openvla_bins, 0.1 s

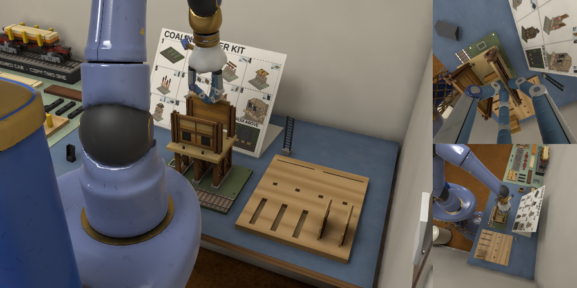R -16 -116 1113, 4 79 61, 99 -12 9, 5, tips 0 -8 146, 13 8 148, -7 3 145. Base. Camera 733, 1 -83 -56

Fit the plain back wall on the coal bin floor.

128 130 129 128 128 128 0 128 128 128 128 128 128 128 128 128 128 128 128
